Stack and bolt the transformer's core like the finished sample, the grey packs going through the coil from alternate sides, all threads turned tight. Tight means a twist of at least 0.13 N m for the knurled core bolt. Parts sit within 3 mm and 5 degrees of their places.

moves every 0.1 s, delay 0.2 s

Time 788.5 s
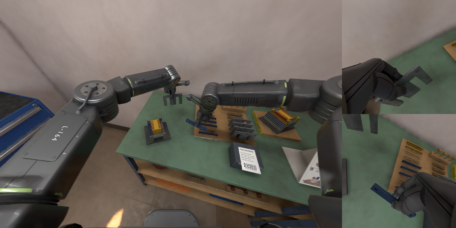C546 R531614343469590468548544576001t512532604i521545606m505546605r492536547l481535542e593540297 L501606388506600495512494401000t513468604i520455605m505455605r492465547l482465543e447552312 E500546

R476516512495515505500 L491499491492489490500
R472519514494517507500 L488499490490488489500
R471520515493519507500 L484499488489486487500
R470521515493520508500 L480500486488486486500
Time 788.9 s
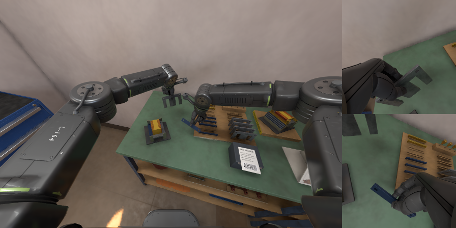C546 R524618347460586468556550566001t512532604i521545606m505546605r492536547l481535542e587544301 L499606386516598488521485403000t513468604i520455605m505454605r492465547l482465543e445553312 E500546

R471520514493521508500 L475500485488485486500
R471520514493521508500 L471501483488485486500
R472519514493521508500e471522510 L468501483489485486500
R472519514493521508500e471521508 L465502482489485486500
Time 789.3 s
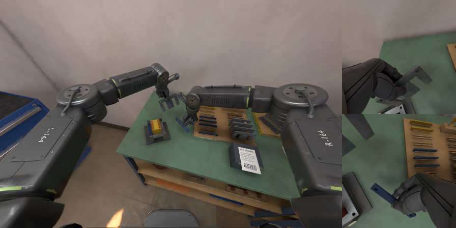C546 R514626353446579472564561547001t512532604i521545606m505546605r492536547l481535542e579551306 L493606381534592479532468411000t513468604i520455605m505455605r492465547l482465543e436554311 E500546

R473518513493520508500e470521507 L461503481489485486500e457508488
R474518512493519508500i497491496 L458503480488485486500e457508485
R477515510494517507500 L455504479488485486500e456507482
R480513508495514505500 L454506478488485486500
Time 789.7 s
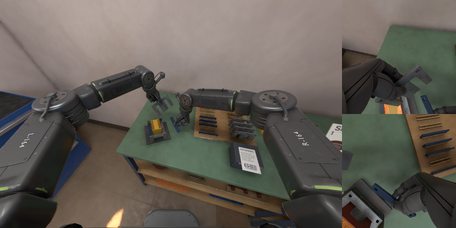C546 R504632358433571480567570525001t512532604i520545606m505546605r492536547l481535542e569558309 L482607376553581476541451423000t513468604i520455605m505455605r492465547l482465543e422557308 E500546

R485509506497511504500 L453507478489484486500
R490507504498508503500 L453508478489484486500
R495503502 L453510478489485486500
L454512478489485486500
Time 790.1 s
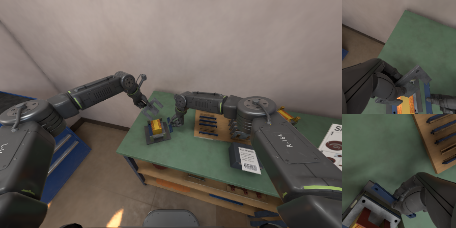C546 R497637362426566487565575510001t512532604i519545606m505546605r492536547l481535542e562564310 L467609369570568477544435439000t513468604i520455605m505455605r492465547l482465543e407560301 E500546

L457514478489485486500
L460516478489485486500
L465518479489485486500
L469520479489485486500
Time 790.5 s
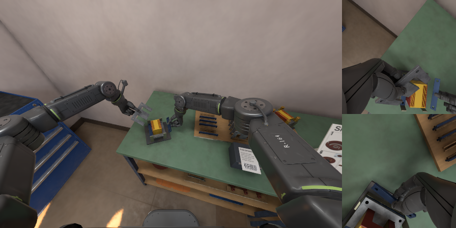C546 R497637362425565489565576507001t512532604i519545606m505546605r492536547l481535542e561565310 L454613363582555482542422454000t513468604i520455605m505455605r492465547l482465543e394565291 E500546

Rt501514495 L475522480489485486500
L481524481490485486500
L487527482490485486500e491512484
L493528483489485486500
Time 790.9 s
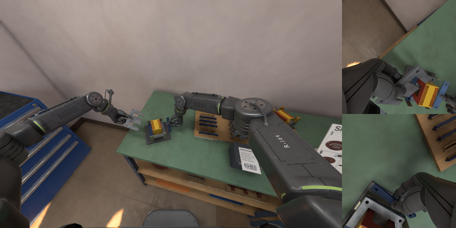C546 R497637363425565489565576507001t512532604i519545605m504546605r492536547l481535542e561566310 L442620356593536493534410474000t513468604i520455605m505455605r492465547l482465543e386569282 E500546

L500529485489486486500
L505528486490487487500
L509526488491489489500
L510522491493490491500
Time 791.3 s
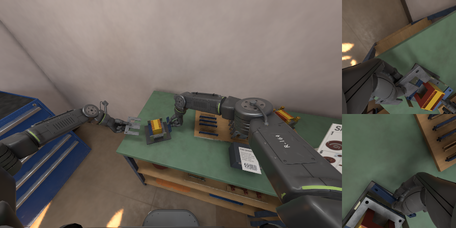C546 R497637363425565489565576507001t511532604i519545605m504546605r492536547l481535542e561565310 L440629352598520506521403490000t513468604i520455605m505455605r492465547l482465543e383573276 E500546

L509516493494493493500
L507511495496495495500
L505506496498497497500
hold
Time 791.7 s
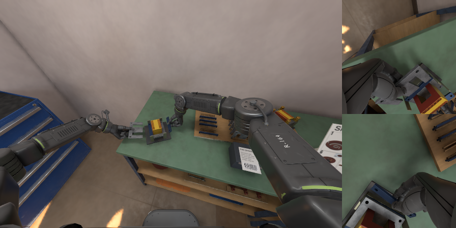C546 R497637363425565489565576507001t511532604i519545605m504546605r492536547l481535542e561565310 L443636350598512515512401500000t513468604i520455605m505455605r492465547l482465543e384578274 E500546

hold
hold
hold
hold
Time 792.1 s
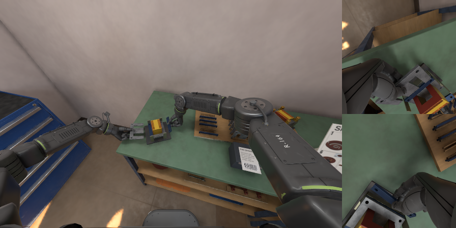C546 R497637363425565489565576507001t511532604i519545605m504546605r492536547l481535542e561565310 L444638349598509517509400502000t513468604i520455605m505455605r492465547l482465543e384580274 E500546

L501498499t503483493i497510496m499508496r500499500
L501497499
hold
hold
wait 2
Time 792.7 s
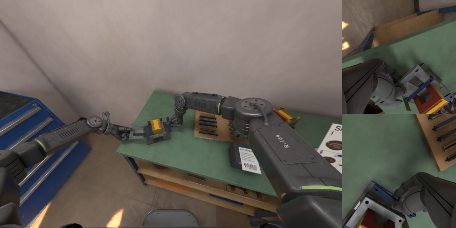C546 R497637363425565489565576507001t511532604i519545605m504546605r492536547l481535542e561565310 L444638349598509517509400502001t513468604i519454605m504455605r492464547l482465543e384579274 E500546

R499499498500500498500 L503500499501500499500
R497500498500500497500 L505501499502500498500
R494500497500500495500 L507501500503499497500
R494500497500500495500 L507501501503499497500
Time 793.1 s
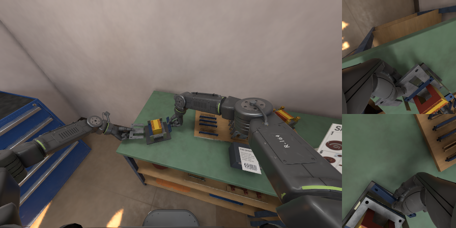C546 R497637363425565489565576507001t511532604i519545605m504546605r492536547l481535542e560565310 L444638349598509517509400502001t513467604i519454605m504455605r492464547l482465543e384579274 E500546

R494500497500499495500 L508501501503499497500
R495500497500499495500 L508502500503500498500
R495500497500499496500 L508502500503500498500
R494500497500500496500 L507501501503500498500
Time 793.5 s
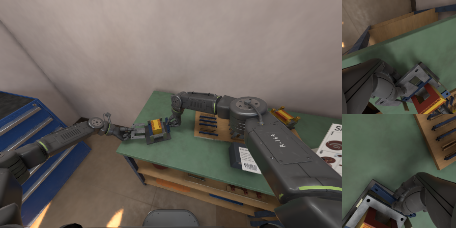C546 R494638362429569488569572507001t511532604i519545605m504546605r492536547l481535542e556565311 L446638350598505518506400499001t513467604i519454605m504455605r492464547l482465543e385581274 E500546

R495500497 L506500501503499498500t501483493
R495500497 L506500500
R496500497 L507500500
R497499496 L507499500
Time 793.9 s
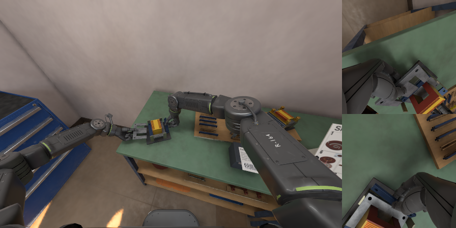C546 R492638362432573488572569508001t511532604i519545605m504546605r492536547l481535542e552565311 L448639350598502519503400495001t513467604i519454605m504455605r492464547l482465543e386583274 E500546

R498499496 L506499501
R498499496500499500500 L504499501
R497499497 L504499501
R496499497500498500500 L504499500500499500500
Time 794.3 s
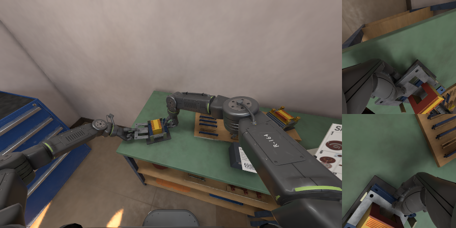C546 R491639361433573488573568507001t511532604i519545605m504546605r492536547l481535542e552565311 L450640351598502519503400494001t512467604i519454605m504455605r492464547l482465543e386584274 E500546

R496500497500498500500 L505499500
R496500497500497500500 L506499499500498500500
R496500498500497500500 L507499499500497500500
R496500498500496500500 L507499498500497500500
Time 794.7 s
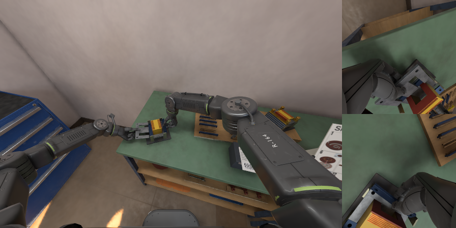C546 R489639360433573486573568509001t511532604i519545605m504546605r492536547l481535542e550565311 L451640351598502520503400495001t512467604i519454605m504455605r492464547l482465543e387584275 E500546

R496500498500495500500 L507500497500497500500
R496500498500496500500 L506500497500497500500
L507500497500496500500
L507499498
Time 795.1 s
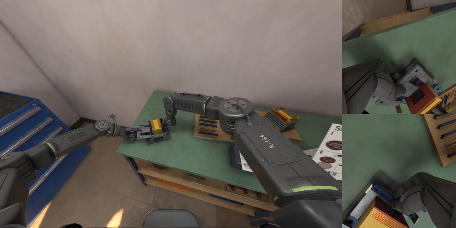C546 R488639360434573484572568511001t511532604i519545605m504546605r492536547l481535542e548566311 L453640352597502523503400495001t512467604i519454605m504455605r492464547l482465543e387584275 E500546

L507499499501497500500
L507499500
L507500500
L508499500
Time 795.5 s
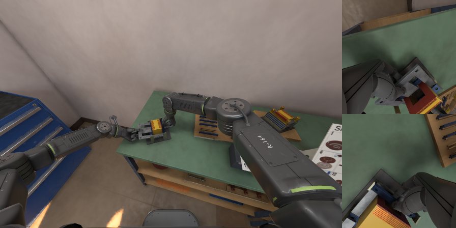C546 R487639360434573482572568513001t511532604i519545605m504546605r492536547l481535542e547566311 L455640351596502527503400495001t512467604i519454605m504455605r492464547l482465543e387584274 E500546

L508499501
L508499501
L508499501
L508499500
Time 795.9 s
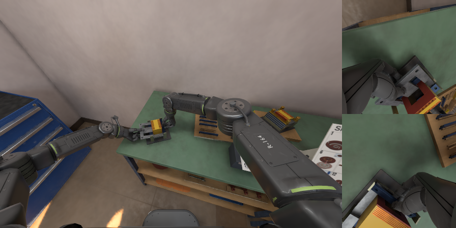C546 R487639360434573482572568513001t511532604i519545605m504546605r492536547l481535542e547566311 L457641352596501528503400494000t512467604i519454605m504455605r492464547l482465543e387585275 E500546

L508499500
L507500500
R501499498500499501500t502515495i499492497 L507500501
L507499501
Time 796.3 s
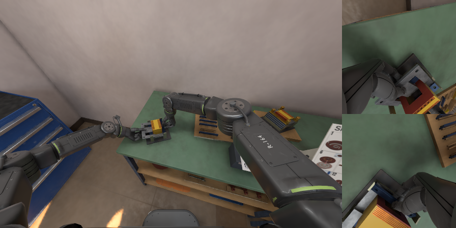C546 R487639360434573482572568513001t511532604i519545605m504546605r492536547l481535542e547566311 L459641352596501528503400494000t512467604i519454605m504455605r492464547l482465543e388585276 E500546

hold
hold
hold
hold
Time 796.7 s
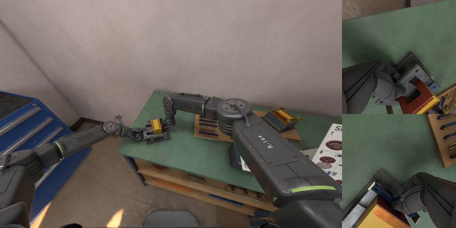C546 R487639360434573481571569514001t511532605i520545606m504546605r492536547l481535542e547567311 L461641353596501528503400494000t512467604i519454605m504455605r492464547l482465543e389585277 E500546

Rt501508498i499496499m500496498 L501499499499500502500t500491497i499506498m500504498e501495504
R502497499t500500499i499500500m500499500 L501499499497500505500t500499500i500501500m500501500e502490509
R503496499t500499500i500501500m500501500 L501498499496500508500t500501500i500499500m500499500
R503495499t500499500i500502500m500502500 L501498499496500509500t500502500i500499500m500498500
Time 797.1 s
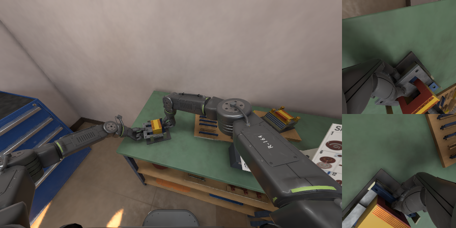C546 R487639360434573481571569514001t511532605i520545606m505546605r492536547l481535542e547567311 L462641353596502528503400495001t512468604i519454606m504454605r492464547l482465543e389585277 E500546

R503496499t500498500i500502500m500502500 L501498499495501510500i500498499m500498499
R504496499t500498500i500502500m500503500 L501498499495501510500t500503499i499498499m500498499
R504497499501500502500t501496500i500505500m500505500r500500502l500499503 L501498500495500510500t500503500i499497499m500497499
R505498500501499504500r500499503l500499502 L501498500496500510500
